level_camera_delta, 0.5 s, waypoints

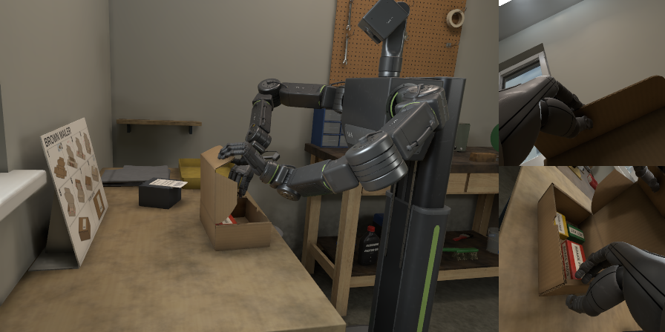R -7 340 1139, -14 99 -5, -35 -9 -93, 26, tips 13 20 104, 18 59 105, 4 59 106, -10 59 102, -23 61 92. L -61 189 969, -97 19 13, 21 97 9, 0, tips 13 -35 104, 17 -45 106, 2 -44 105, -10 -44 103, -23 -46 92. Base. Camera 1221, 1 21 98, 100 -5 0

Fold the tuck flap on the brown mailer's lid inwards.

R500504500501500499501t500501500i500500500m501501501l500500500 L505526496497501497500t500502500i500500500m500500500r500499500l500498500 B500500500
